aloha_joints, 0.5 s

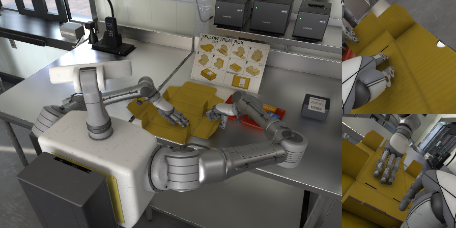R joints 61 57 -63 92 118 -45 -51, 673 -158 38, 5 26 -96, 18 95 26, 17, tips 16 27 122, 17 74 124, 7 47 80, -11 43 71. L joints 48 40 -47 100 79 -69 -33, 628 90 -14, 6 2 -100, -4 100 2, 42, tips 31 -106 99, 29 -157 103, 4 -170 104, -19 -157 105. Torso joints 733. Base. Camera -410 -446 973, 70 34 -62, 43 -90 -1
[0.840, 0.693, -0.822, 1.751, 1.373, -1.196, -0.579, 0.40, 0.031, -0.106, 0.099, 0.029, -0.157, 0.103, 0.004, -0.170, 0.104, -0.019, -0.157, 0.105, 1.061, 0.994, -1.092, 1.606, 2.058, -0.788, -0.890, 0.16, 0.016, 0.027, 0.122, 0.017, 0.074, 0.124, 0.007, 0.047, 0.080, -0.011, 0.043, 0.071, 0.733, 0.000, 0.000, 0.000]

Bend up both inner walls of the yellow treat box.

[0.853, 0.687, -0.847, 1.741, 1.351, -1.220, -0.564, 0.25, 0.030, -0.101, 0.105, 0.030, -0.150, 0.110, 0.006, -0.154, 0.121, -0.019, -0.155, 0.107, 1.302, 0.940, -1.254, 1.711, 1.836, -0.845, -0.485, 0.07, 0.016, 0.028, 0.122, 0.017, 0.073, 0.123, 0.007, 0.047, 0.080, -0.011, 0.043, 0.071, 0.733, 0.000, 0.000, 0.000]
